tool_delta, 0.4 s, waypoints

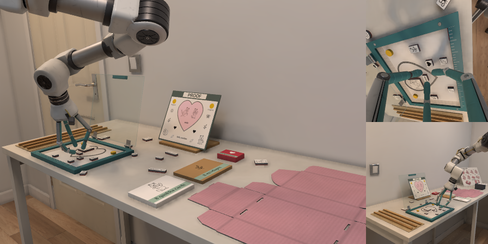R -386 343 1115, 2 90 43, -100 4 -4, 25, tips 0 -19 199, 17 9 200, -17 10 200. Base. Camera 394, -1 23 97, 100 4 0

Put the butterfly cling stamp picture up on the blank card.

R593464459500499554499t500501500i500500500m500500500 B500500500
